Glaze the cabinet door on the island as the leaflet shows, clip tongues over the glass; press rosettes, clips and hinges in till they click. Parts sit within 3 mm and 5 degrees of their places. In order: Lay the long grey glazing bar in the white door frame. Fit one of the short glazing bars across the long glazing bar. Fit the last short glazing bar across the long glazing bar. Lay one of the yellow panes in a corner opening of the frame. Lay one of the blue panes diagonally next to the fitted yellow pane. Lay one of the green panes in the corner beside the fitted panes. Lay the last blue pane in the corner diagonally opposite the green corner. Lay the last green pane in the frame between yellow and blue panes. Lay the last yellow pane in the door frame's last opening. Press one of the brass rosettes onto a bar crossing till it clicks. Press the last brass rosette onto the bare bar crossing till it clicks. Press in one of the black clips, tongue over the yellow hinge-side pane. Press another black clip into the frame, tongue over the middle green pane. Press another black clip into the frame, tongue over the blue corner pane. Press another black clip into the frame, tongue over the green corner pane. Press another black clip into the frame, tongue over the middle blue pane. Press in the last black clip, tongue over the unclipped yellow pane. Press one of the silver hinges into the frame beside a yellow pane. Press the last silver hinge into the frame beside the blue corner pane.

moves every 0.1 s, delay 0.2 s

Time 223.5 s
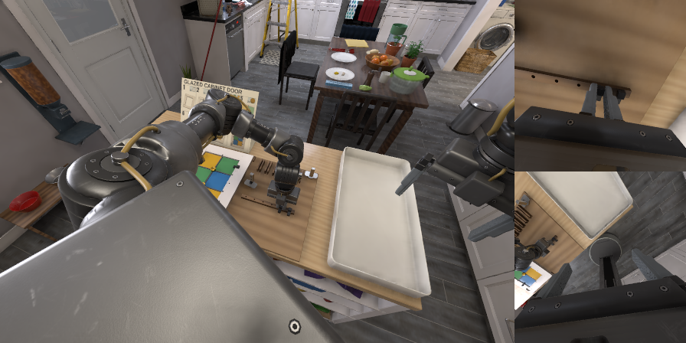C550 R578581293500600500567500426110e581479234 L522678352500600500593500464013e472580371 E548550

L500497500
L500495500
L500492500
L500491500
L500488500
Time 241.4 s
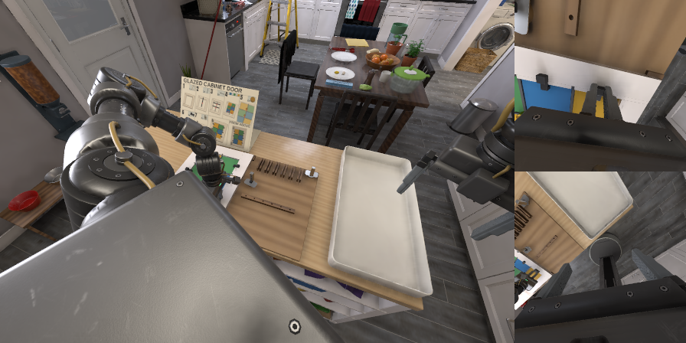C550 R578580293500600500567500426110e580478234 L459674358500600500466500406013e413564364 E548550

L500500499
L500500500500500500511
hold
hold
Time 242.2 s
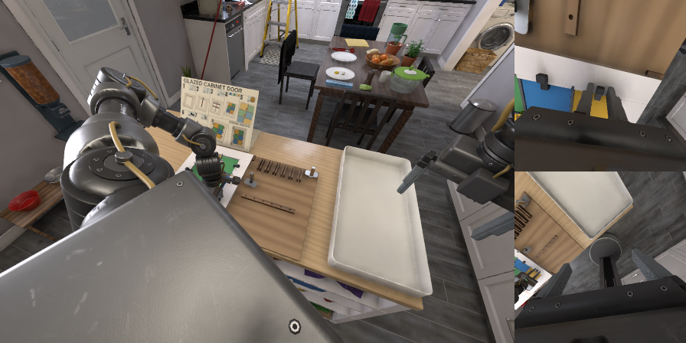C550 R578580293500600500567500426110e580478234 L459674358500600500466500406024e413564364 E548550

L500493500
L501486500500499500500
L506483504500493500500
L511485509500487501500
L515489512500483501500
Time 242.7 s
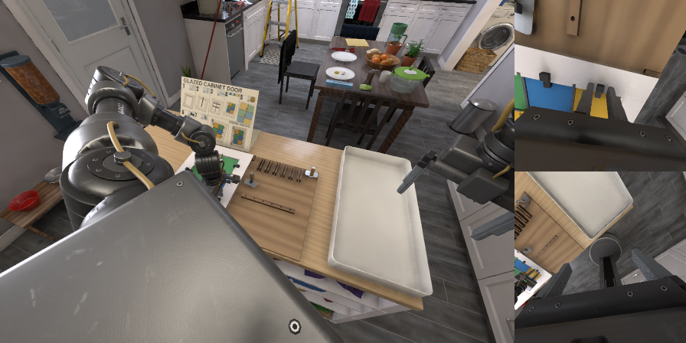C550 R578580293500600500567500426110e580478234 L459671358500600500468500405024e411562364 E548550

L517492512500481500500
L517493513500481500500
L516493513500481500506
L515494512500481500500
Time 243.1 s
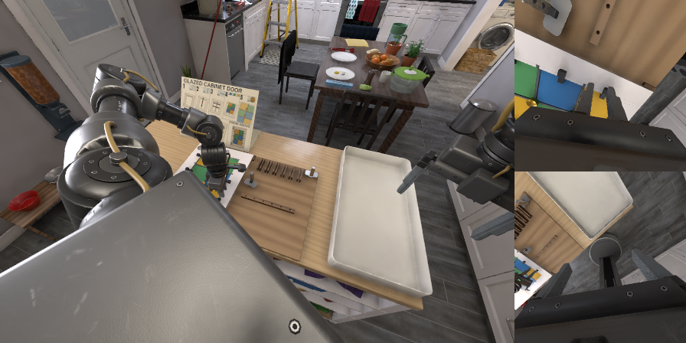C550 R578580293500600500567500426110e580478234 L466666363500600500492500400024e416562366 E548550

L516494512500480500500
L517494512500480500500
L517494512500481500500
L516494513500481500500
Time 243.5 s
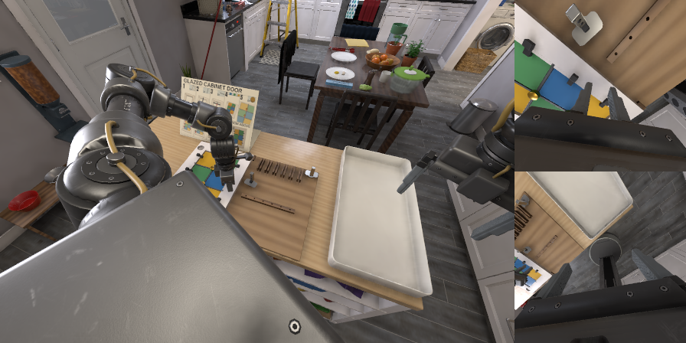C550 R578580293500600500567500426110e580478234 L472663369500600500521500402030e421563369 E548550

L516494513500481500500
L516494512500481500500e516498506
L516494512500481500500e517497506
L516495512500481500500
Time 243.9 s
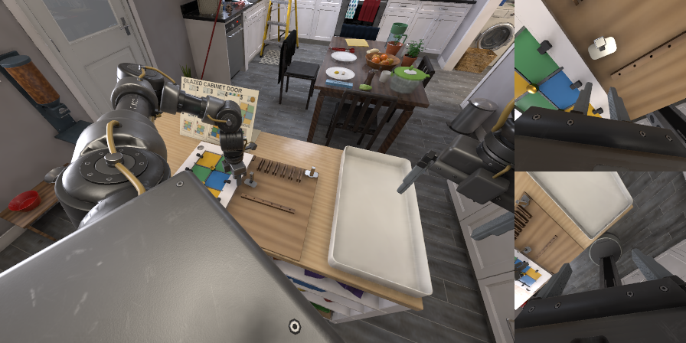C550 R578580293500600500567500426110e580478234 L480661375500600500551500414030e427562371 E548550

L517495512500481500500
L516496512500481500500
L516496513501481500500
L514500511501483501500
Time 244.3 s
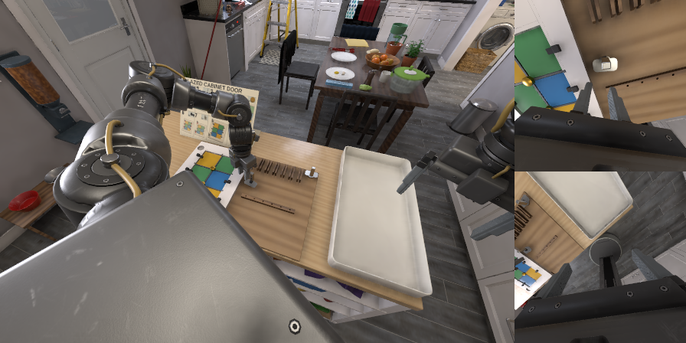C550 R578580293500600500567500426110e580478234 L487659380500600499573499432030e434563373 E548550

L512502509500486500500
L507504505500492500500
L503505502
L500504500
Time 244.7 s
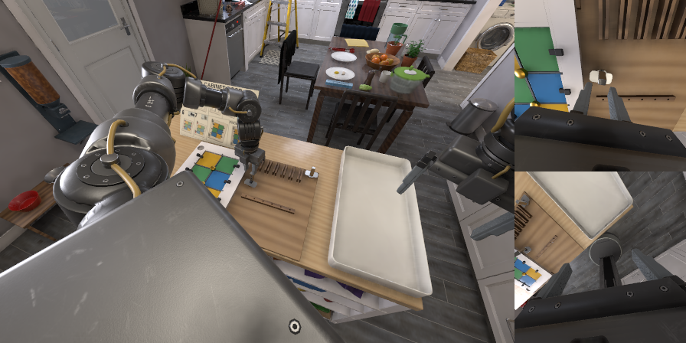C550 R578580293500600500567500426110e580478234 L492659384500600500585500448030e439564374 E548550

hold
L500501499
hold
hold
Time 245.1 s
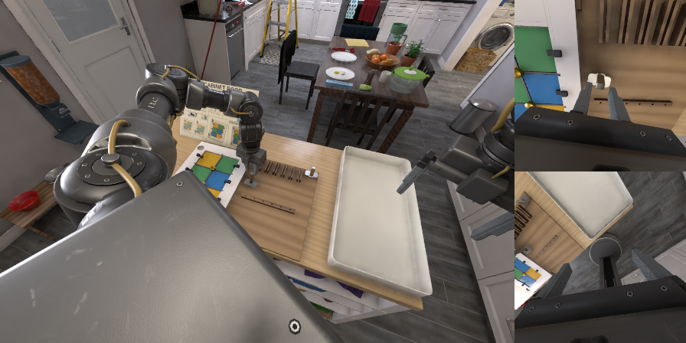C550 R578580293500600500567500426110e580478234 L492661384500600500586500448030e440564374 E548550

L500500500
hold
hold
L500506500
L500512500500499500500
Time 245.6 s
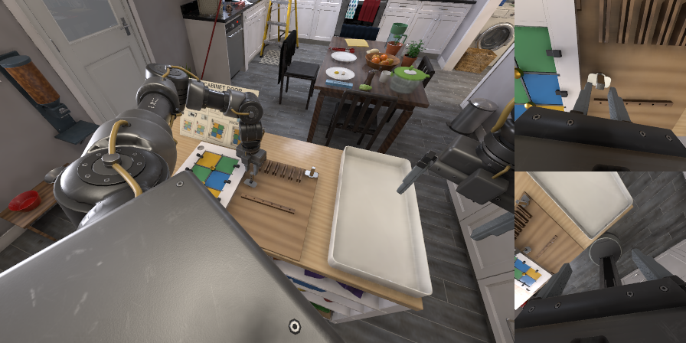C550 R578580293500600500567500426110e580478234 L492661384500600500585500448030e439565374 E548550

L500517501
L501518501500499500500
L501516500
L500510500
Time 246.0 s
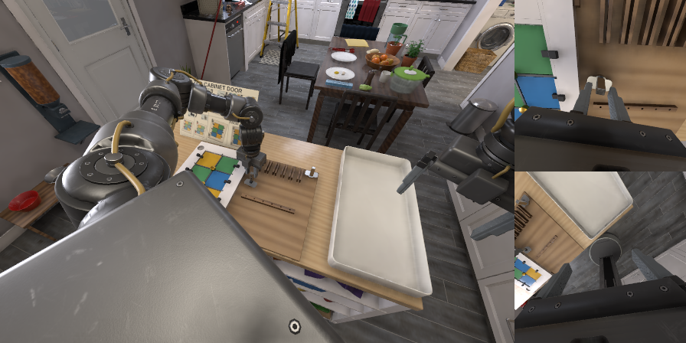C550 R578580293500600500567500426110e580478234 L492668384500600500586500449030e441568374 E548550

L500505500
L500501500
hold
L500499500500500500470
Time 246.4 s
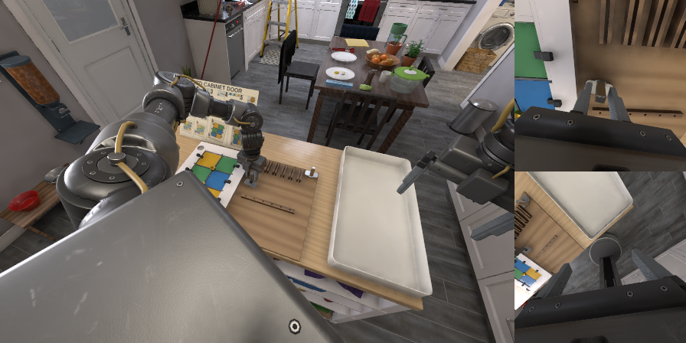C550 R578580293500600500567500426110e580478234 L492670385500600500586500449030e442569374 E548550

hold
hold
hold
hold
hold
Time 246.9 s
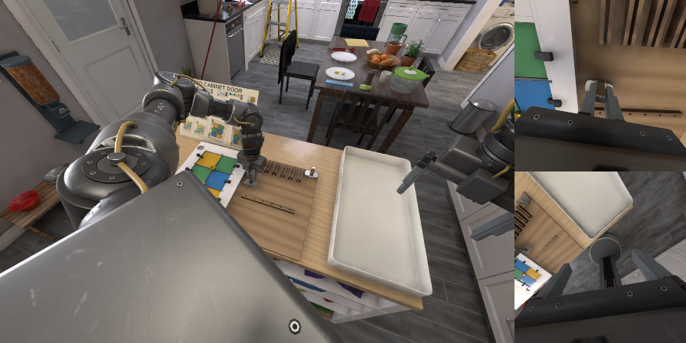C550 R578580293500600500567500426110e580478234 L492670385500600500586500449016e442569374 E548550

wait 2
L500493499
L499485501500499500500
L492482506500494500500
L484483511500488500500
L477487516500484500500
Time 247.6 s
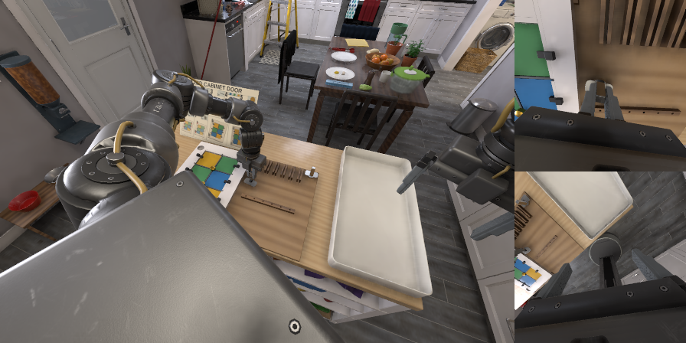C550 R578580293500600500567500426110e580478234 L492666385500600500587500451016e440567374 E548550

L474492519500481500500
L473495521500480500500
L474496520500481500500
L473497520500481500500
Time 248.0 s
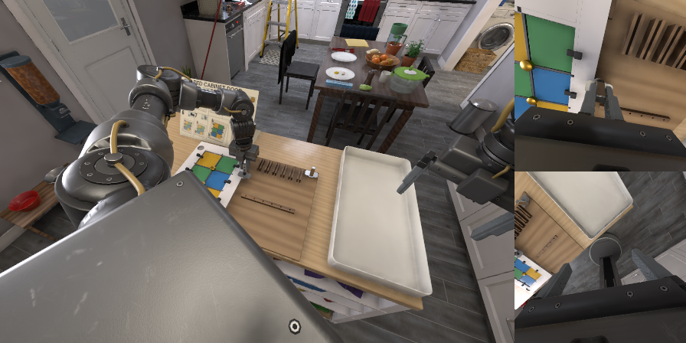C550 R578580293500600500567500426110e581478234 L481661393500600500597500477016e432564372 E548550

L474498520501481500500
L473498520501480500500e489495497
L473498520500480500500
L474497520500481500500
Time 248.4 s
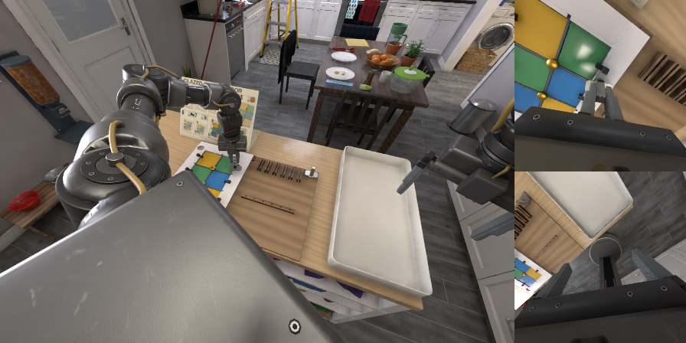C550 R578580293500600500567500426110e580478234 L471661401500600500600500502016e426563371 E548550

L474498520500481501500
L474498520500481501500
L473498520500481500500
L473497519501481500500
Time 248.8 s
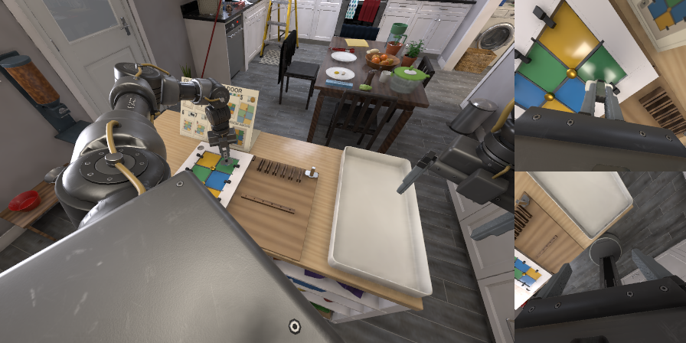C550 R578580293500600500567500426110e581478234 L460660410500600500595500530016e424562370 E548550

L473497520501480500500
L474498520500480500500
L474498520500481500500
L474498520500481501500
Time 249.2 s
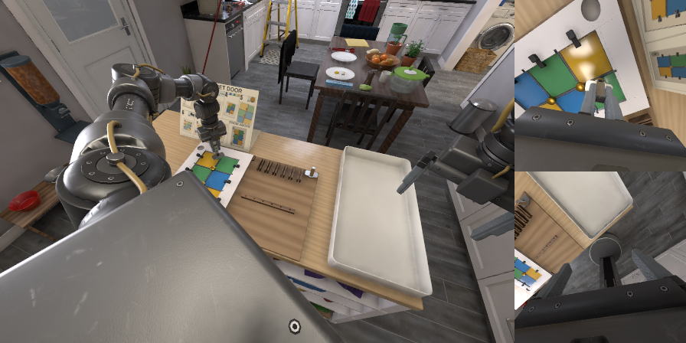C550 R578580293500600500567500426110e581478234 L448659418500600500583500556016e424563370 E548550

L474498520500481501500
L474500520500480501500
L473501519500481500500e535513508
L477503516501483500500e541519507
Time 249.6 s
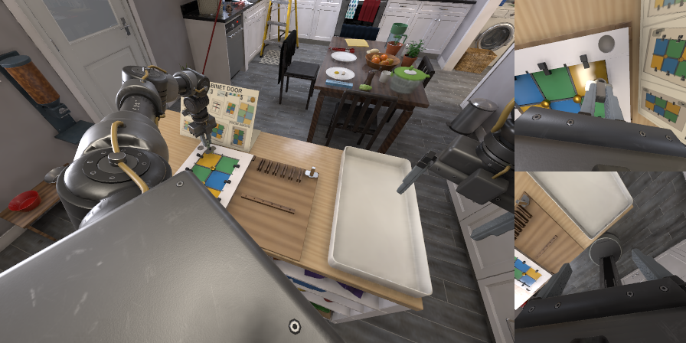C550 R578580293500600500567500426110e580478234 L437659427500600499563500577016e431566372 E548550

L481502516502486501500e537522503
L484502514501488501500e521519499
L487504512500491501500
L489509508500492500500
